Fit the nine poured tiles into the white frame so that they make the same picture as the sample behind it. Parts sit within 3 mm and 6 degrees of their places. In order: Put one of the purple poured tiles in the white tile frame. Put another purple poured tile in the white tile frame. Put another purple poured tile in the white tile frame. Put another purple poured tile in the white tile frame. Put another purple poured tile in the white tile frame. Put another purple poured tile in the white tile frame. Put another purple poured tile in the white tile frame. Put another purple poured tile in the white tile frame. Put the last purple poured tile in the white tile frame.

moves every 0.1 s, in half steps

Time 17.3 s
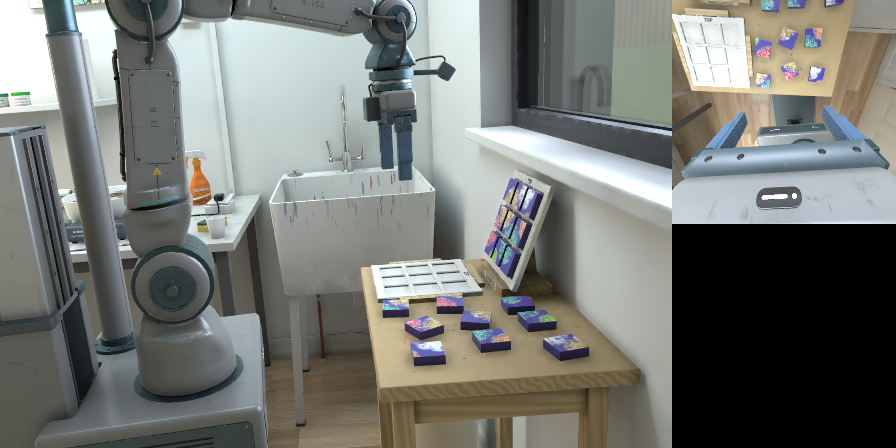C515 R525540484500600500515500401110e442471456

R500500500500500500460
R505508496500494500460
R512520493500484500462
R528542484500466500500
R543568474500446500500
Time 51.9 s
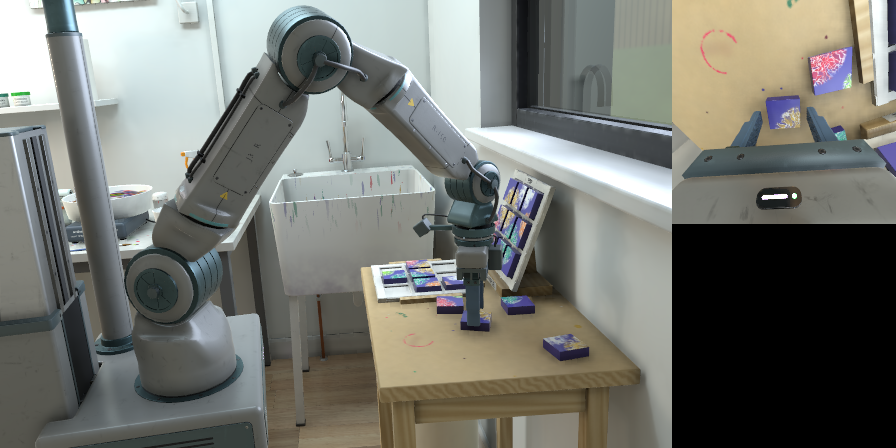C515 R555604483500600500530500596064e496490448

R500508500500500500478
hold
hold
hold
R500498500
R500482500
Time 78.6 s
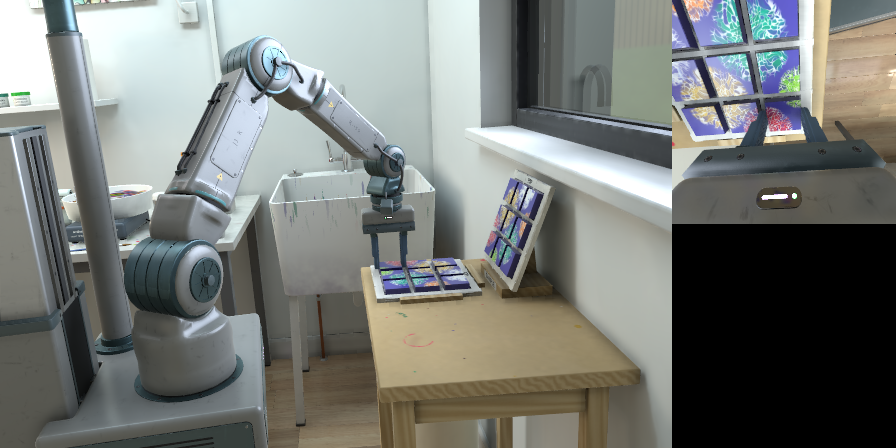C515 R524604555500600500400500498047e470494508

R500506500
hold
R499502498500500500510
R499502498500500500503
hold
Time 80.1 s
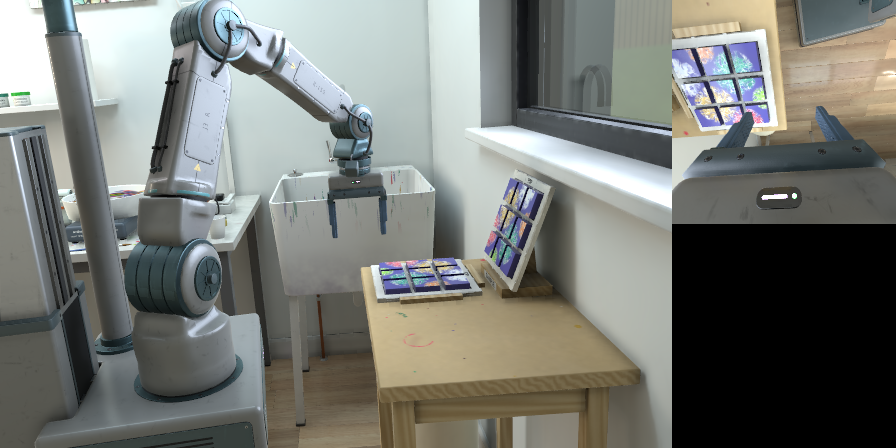C515 R506580543500600500400500498090e455479490

R442470463
R465480477
R485490491
R495496498
hold
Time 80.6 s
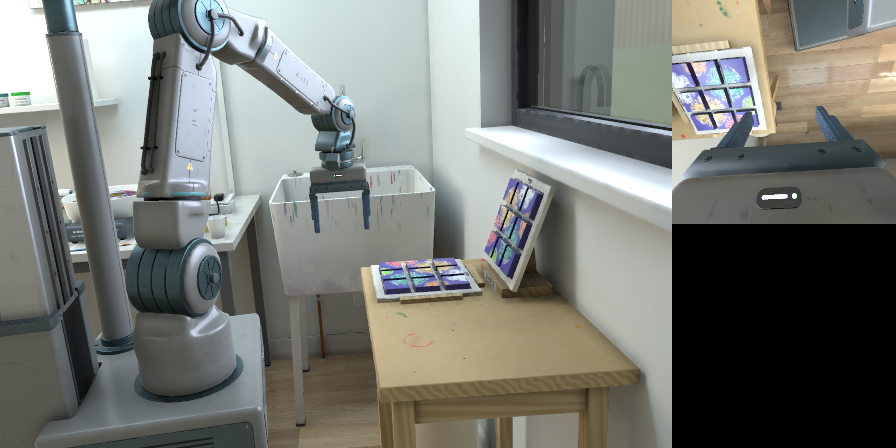C515 R500576539500600500400500498090e450475480

hold
hold
hold
hold
hold
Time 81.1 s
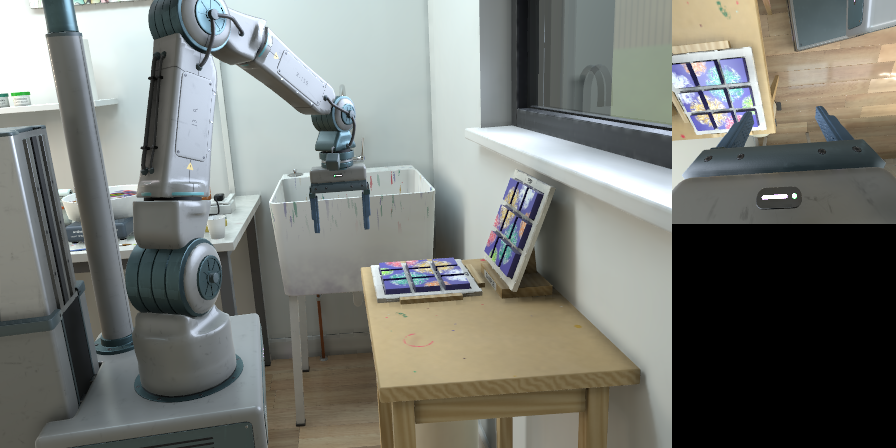C515 R500576539500600500400500498090e450475480

hold
hold
hold
hold
hold
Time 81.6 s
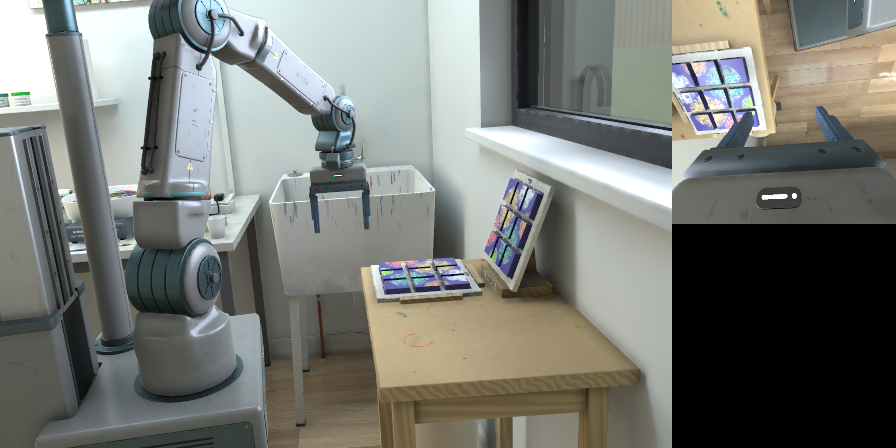C515 R500576539500600500400500498090e450475480

done
